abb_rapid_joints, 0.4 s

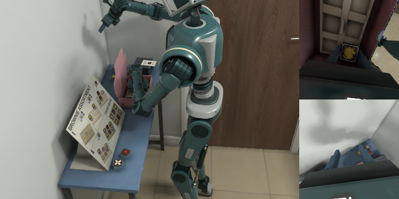R joints 78 34 -55 106 45 -107 -117, 561 -187 411, 63 -15 -76, -23 -97 1, 58. L joints 35 1 -69 86 34 -93 167, 355 -74 33, 2 -8 -100, -99 -13 -1, 52. Torso joints 492. Base. Camera -205 1414 1273, 25 -74 -62, -96 -27 -6
T_ROB_R: MoveAbsJ [78.0,34.1,-55.3,105.6,45.3,-106.9,-116.6], vmax, fine, tool0;
T_ROB_R: g_MoveTo 58.3;
T_ROB_L: MoveAbsJ [35.0,1.5,-68.6,86.1,33.5,-93.0,166.8], vmax, fine, tool0;
T_ROB_L: g_MoveTo 52.0;
Set_torso [492.1];
Set_base [0.0,0.0,0.0];

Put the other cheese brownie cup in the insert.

T_ROB_R: MoveAbsJ [78.8,32.9,-58.6,102.7,46.9,-106.9,-112.9], vmax, fine, tool0;
T_ROB_L: MoveAbsJ [35.6,4.3,-63.8,93.7,37.0,-97.8,168.2], vmax, fine, tool0;
Set_base [-0.2,0.1,0.0];
